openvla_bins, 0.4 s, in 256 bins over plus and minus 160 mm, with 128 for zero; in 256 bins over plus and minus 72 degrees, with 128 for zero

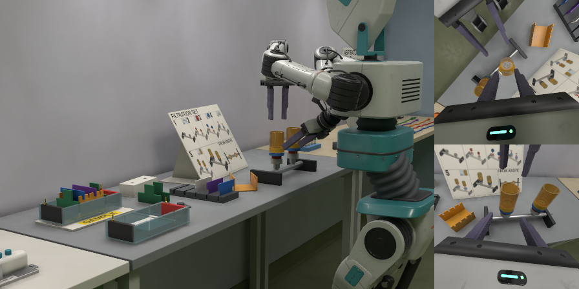R 286 1 2286, -55 47 69, 75 -10 66, 78. L 230 -107 2332, 0 99 16, -93 6 -36, 44. Base. Camera 1281, 0 -99 -15

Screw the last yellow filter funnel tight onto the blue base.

130 131 117 122 129 122 156 128 115 126 127 128 129 160 128 128 128
